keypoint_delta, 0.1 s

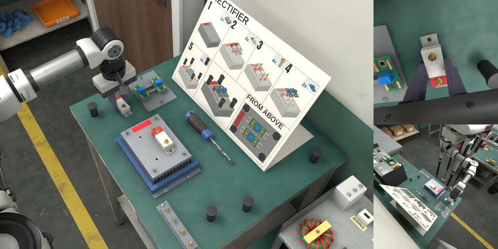R -196 884 745, 0 100 0, -77 0 -63, 27. Base. Camera 906, 0 80 60, 100 0 0

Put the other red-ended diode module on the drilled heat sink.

R500496500493500494507500506 B500500500
